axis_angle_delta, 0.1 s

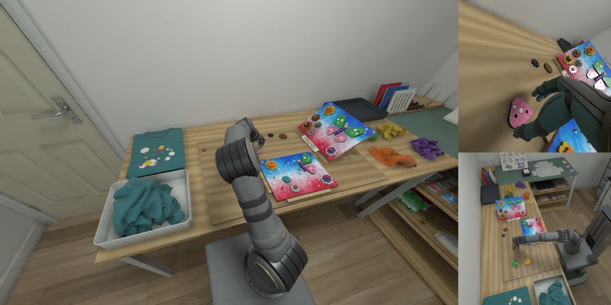R 551 -142 54, 0 0 -100, 39 -92 0, 60, tips 13 3 105, 18 76 106, 4 75 106. Base. Camera 18 139 623, 67 -17 -72, -25 -97 0

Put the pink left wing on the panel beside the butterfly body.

position: 0.2 0.0 -0.4; rotation: 0.44 -0.63 0.63 0.5; gripper: 6.1; thumb: 0.0 -0.1 0.0; index: 0.0 0.0 0.0; middle: 0.0 0.0 0.0
base: 0.0 0.0 0.0
